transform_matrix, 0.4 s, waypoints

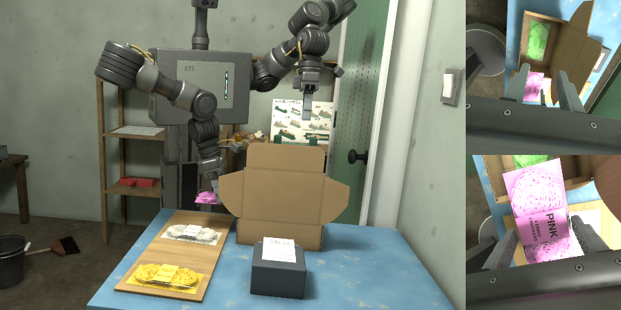R 444 -39 938, 14 27 -95, 88 -47 0, 79. L 522 179 1183, 12 -7 -99, 87 -48 14, 40. Base. Camera 1446 -423 1329, -90 37 -24, 37 93 5
right matrix: 0.445 0.884 0.141 0.444 0.843 -0.467 0.268 -0.039 0.303 -0.001 -0.953 0.938; gripper: 0.079
left matrix: 0.481 0.868 0.123 0.522 0.877 -0.477 -0.067 0.179 0.000 0.140 -0.990 1.183; gripper: 0.040
base: 0.000 0.000 0.000

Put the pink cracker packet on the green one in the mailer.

right matrix: 0.444 0.885 0.143 0.520 0.842 -0.466 0.271 0.105 0.306 0.000 -0.952 0.938; gripper: 0.077
left matrix: 0.481 0.868 0.123 0.522 0.876 -0.477 -0.068 0.179 0.000 0.140 -0.990 1.183
